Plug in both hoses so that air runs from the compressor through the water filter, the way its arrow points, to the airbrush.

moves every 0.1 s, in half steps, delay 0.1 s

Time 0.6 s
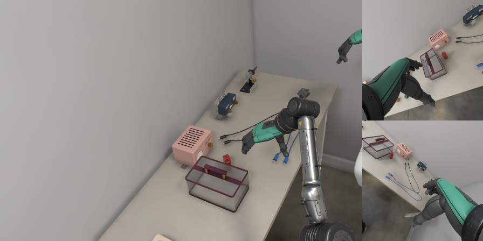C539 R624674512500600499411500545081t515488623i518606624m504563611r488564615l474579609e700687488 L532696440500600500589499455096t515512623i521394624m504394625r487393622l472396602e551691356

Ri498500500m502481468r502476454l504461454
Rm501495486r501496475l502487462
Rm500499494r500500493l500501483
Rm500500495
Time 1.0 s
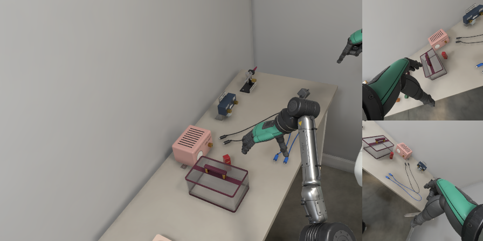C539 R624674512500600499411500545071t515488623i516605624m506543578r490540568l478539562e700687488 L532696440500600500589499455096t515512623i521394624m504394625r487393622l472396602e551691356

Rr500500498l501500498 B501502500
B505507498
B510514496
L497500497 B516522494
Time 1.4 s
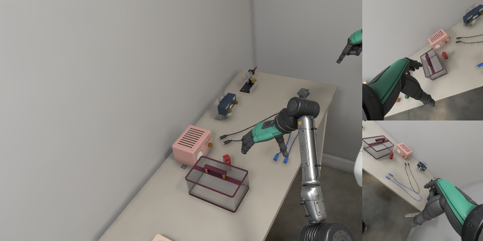C539 R622674511500600499411500545072t515488623i516605624m506544574r490540566l479539560e698687486 L531695440500600499589500454096t515512623i521394624m504394625r487393622l472396602e548691355

B521529493
B526535491
B530540489
B534545487
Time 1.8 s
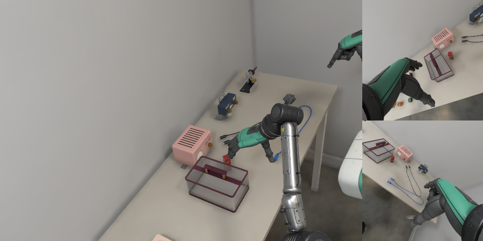C539 R610674504500600499412500547072t515488623i516605624m506544574r490540566l479539560e685687478 L517696435500600499588500452096t515512623i521394624m504394625r487393622l472396602e533691350

B537550486
B539554485
B541556485
B542557485
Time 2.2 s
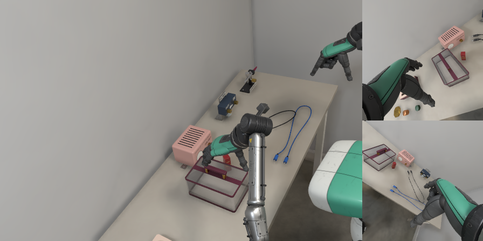C539 R591674495500600499414500551072t515488623i516605624m506544574r490540566l479539560e666687465 L495696429500600500586500449096t515512623i521394624m504394625r487393622l472396602e508691344

B543558485
B543557484
B542556484
B540553486
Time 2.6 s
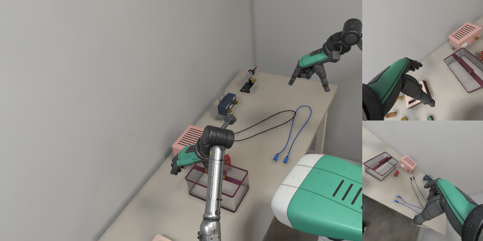C539 R570674485500600499416500555072t515488623i516605624m506544574r490540566l479539560e643687452 L471696424500600500584499445096t515512623i521394624m504394625r487393622l472396602e481691338

B537551487
B534546488
B530541488
B526535490
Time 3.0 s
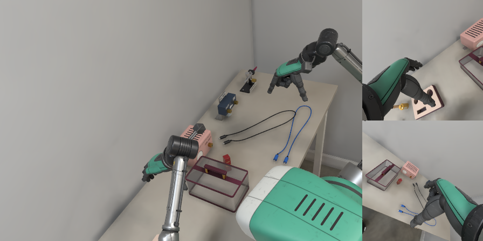C539 R552673477500600500418500557072t515488623i516605624m506544574r490540566l479539560e625687442 L452696420501600500582499442096t515512623i521394624m504394625r487393622l472396602e458691334

B521529492
B516523494
B511515496
B505508498
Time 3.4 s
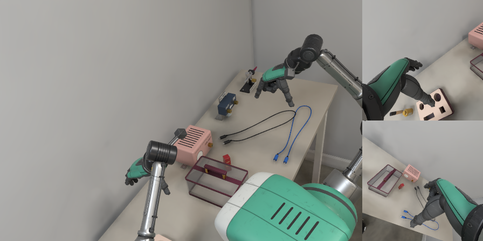C539 R543674474500600499419501559072t515488623i516605624m506544574r490540566l479539560e615687437 L441696418501600500580499441096t515512623i521394624m504394625r487393622l472396602e447691332

hold
hold
hold
hold
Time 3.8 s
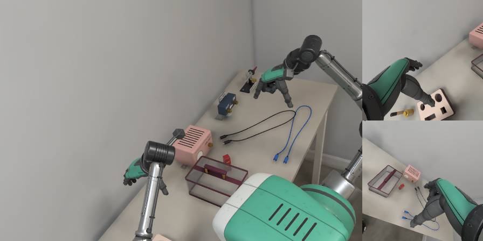C539 R544674474500600499419500559072t515488623i516605624m506544574r490540566l479539560e615687437 L442695418500600500580500441096t515512623i521394624m504394625r487393622l472396602e446691332

hold
hold
hold
R494516510500504500500t500501500i500499500
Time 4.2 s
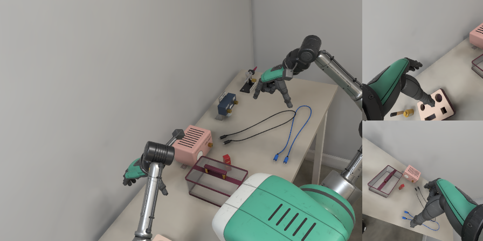C539 R543674474500600499419500559072t515488623i516605624m506544574r490540566l479539560e614687437 L441696418500600499580499441096t515512623i521394624m504394625r487393622l472396602e446691332

R486534524499510502500t500506502i499494502
R476558542497518505500t500511501i499489501
R470570549497522505500t500514501i500485499
R465582557499526504500t500512498i500488496
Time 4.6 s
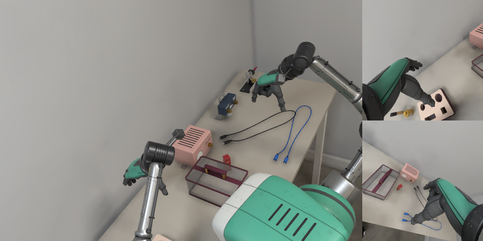C539 R539684481498600498426500567055t515498625i515593625m506544574r490540566l479539560e616691440 L441696418500600499580499441096t515512623i521394624m504394625r487393622l472396602e446691332

R461584558499526504500t500509493i500490489e506518515
R462586560498526507500t500510487i501489484e503514512
R462586560498526507500t500510485i501489487
R464586559497526505500t501510488i502490493
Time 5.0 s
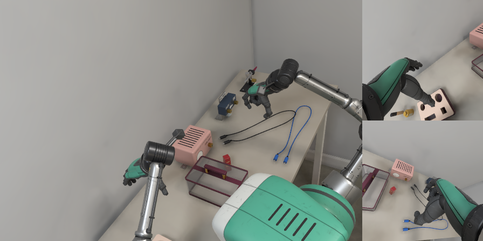C539 R531701493494600497439499579033t516512613i516578610m506544574r490540566l479539560e617694443 L441696418500600499580499441096t515512623i521394624m504394625r487393622l472396602e446691332

R464586559497528505500t501513493i501490498
R462586560499528504500i500494499
R462586560500526506500t501510499i500495500
R462586560500526506500t500503500i500499500
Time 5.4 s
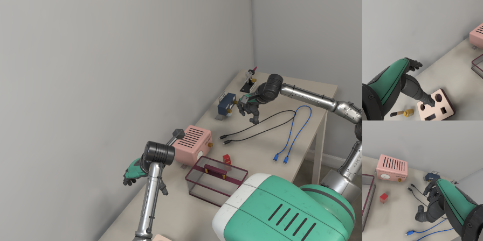C539 R524719505491599497455499589016t517525606i517569608m506544574r490540566l479539560e613694447 L442696418500600500580500441096t515512623i521394624m504394625r487393622l472396602e446691332

R462586560498526507500t500502499i501492497m500500498r500501498l500500499e465484524
R462586560497528505500t500496500i500498500m501500500r500501500
R462584560497528505500t500501500i500498500m500500501
R462586560500528506500t501504499i501496499m500500501
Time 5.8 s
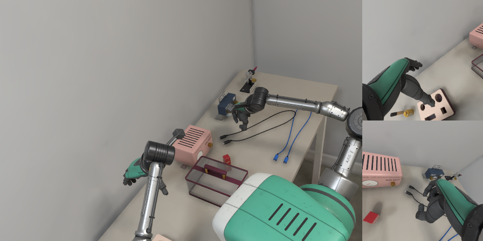C539 R516736517487599496472500596014t517525606i517565607m507543574r490540566l479539559e605691453 L442696418500600500580500441096t515512623i521394624m504394625r487393622l472396602e446691332

R463582557500526506500t502518493i503484492m500500497r500500498l500501498
R469572547499522504500t501502500i500500501m500501500r500499500l500500501
R477558537499516504500m500500501l500500501
R485542523501510504500t499492504r500500501
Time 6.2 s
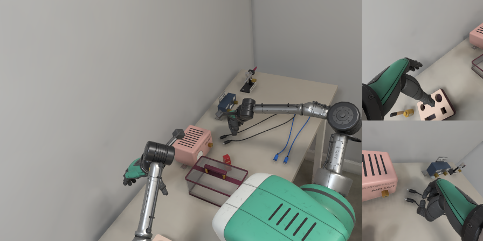C539 R510751526483599497487500599005t518533605i518561607m506544574r490540566l479539559e595691460 L441696418500600499580499441096t515512623i521394624m504394625r487393622l472396602e446691332

R494528510
Re491496498
hold
R499498498500500500500
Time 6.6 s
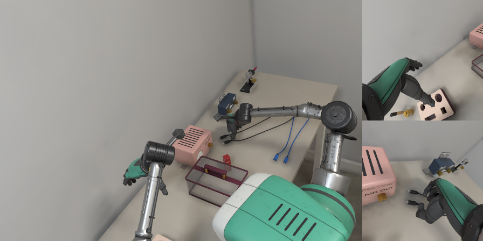C539 R509755528482598498489500599010t517529606i518565608m506543574r490540566l479539560e593691461 L442696418500600499580499441096t515512623i521394624m504394625r487393622l472396602e446691332

hold
hold
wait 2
R500520500500494500500
R502540499500486500500
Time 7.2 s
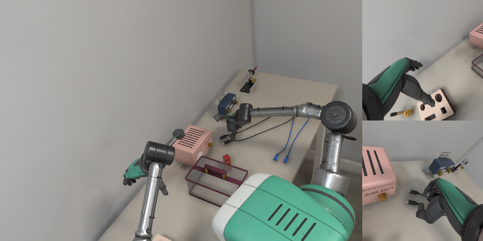C539 R509756528482598498488500599010t517529606i518565608m506543574r490540566l479539560e593691461 L441696418500600500580499441096t515512623i521394624m504394625r487393622l472396602e446691332

R502556499499486498500
R502554499500490500500
R499542498
R499526498500498500500
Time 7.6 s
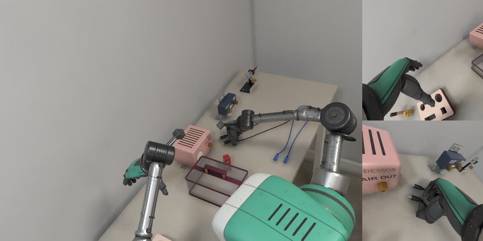C539 R509766528483598497481500598010t517529606i518565608m506543574r490540566l479539560e594695464 L441696418500600499580499441096t515512623i521394624m504394625r487393622l472396602e446691332

R499516498
hold
hold
hold
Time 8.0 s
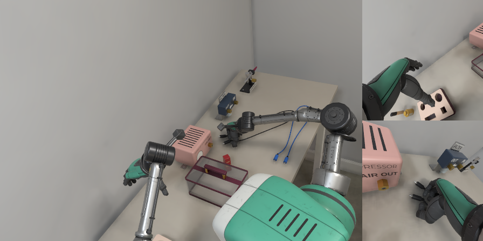C539 R509766527483598497480499598010t517529605i518565607m506543574r490540566l479539560e594695464 L442696418500600500580500441096t515512623i521394624m504394625r487393622l472396602e446691332

hold
Rt501499502
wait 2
R500512500t500504501i500495500
R500508500
R500506500
R500504500i500495500
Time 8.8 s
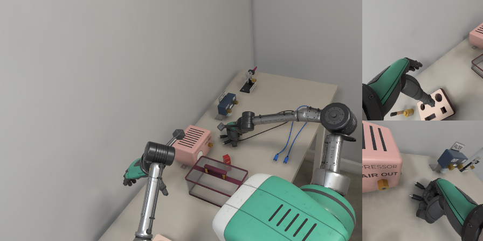C539 R509766527483599497480500598006t517531606i518561608m506543574r490540566l479539560e594695464 L442696418500600500580500441096t515512623i521394624m504394625r487393622l472396602e446691332

Ri500495500
R501502502t500502500
Rt500503500i500495500
Rt500504500i500495500
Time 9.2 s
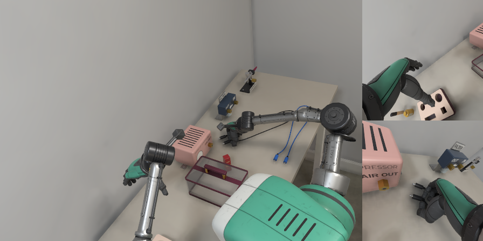C539 R509766527483599496480500598001t517534606i519557608m506543574r490540566l479539560e594695464 L442696418500600500580500441096t515512623i521394624m504394625r487393622l472396602e446691332

hold
Rt500499500i500499500
R502502499t501503498i501496498m500500499r500500499l500500499
Rt501507497i501493496m500500497r500500497l501500497
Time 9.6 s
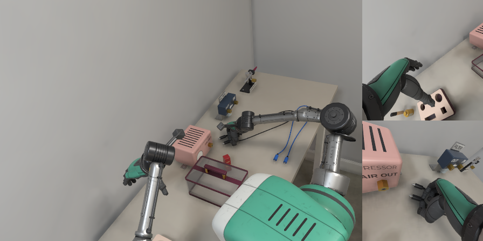C539 R509766528483599497480500598000t517535606i519554608m506543574r490540566l479539560e594695464 L442696418500600500580500441096t515512623i521394624m504394625r487393622l472396602e446691332

Rt501510496i502491495
Rt501509496m500500497r500500497
Rm500500497r500500497l501500497
Ri500492495m500500497
